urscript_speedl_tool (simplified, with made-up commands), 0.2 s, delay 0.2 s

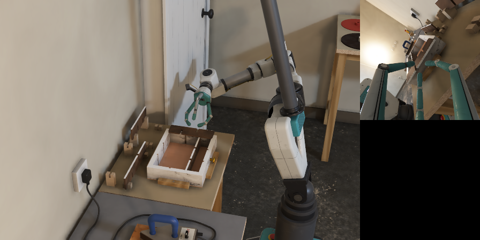R 55 1222 1918, -26 22 -94, 5 98 21, 34, tips 0 -23 199, 20 12 200, -20 11 199. Camera 2112, 0 53 85, 100 0 0

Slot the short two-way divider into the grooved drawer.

speedl(in_tool([0.000, 0.002, 0.007, 0.01, -0.02, 0.01]), a=5)
rq_move(205)
set_thumb([0.000, 0.000, 0.000])
set_index([0.000, 0.000, 0.000])
set_middle([0.000, 0.000, 0.000])
